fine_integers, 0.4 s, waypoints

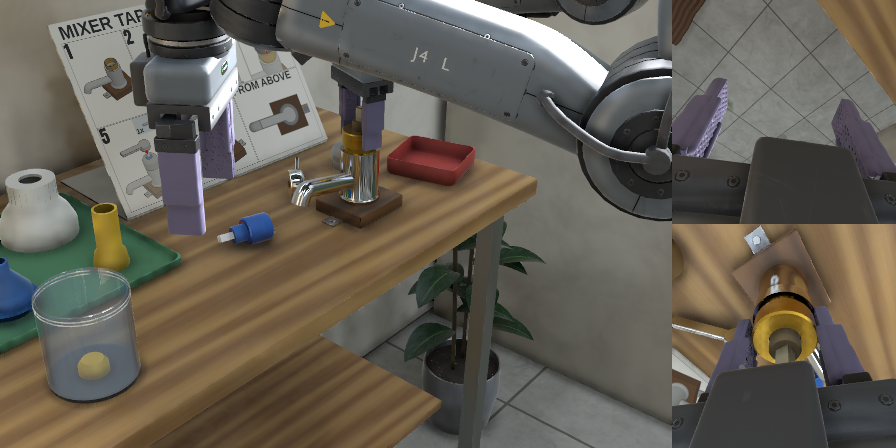R 340 -412 972, 0 0 -100, -57 82 0, 52. L 426 114 1134, 0 0 -100, 0 -100 0, 94. Base. Camera 238 740 1453, 11 -87 -48, -99 -12 0
34030,-41151,97249,9458,-29924,-18,5237,42596,11389,113368,31410,1,-13,9400,0,0,0

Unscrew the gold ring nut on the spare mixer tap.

34167,-41151,97360,21033,-23296,1,3809,42666,11394,113404,31416,0,5,9400,8,-5,2
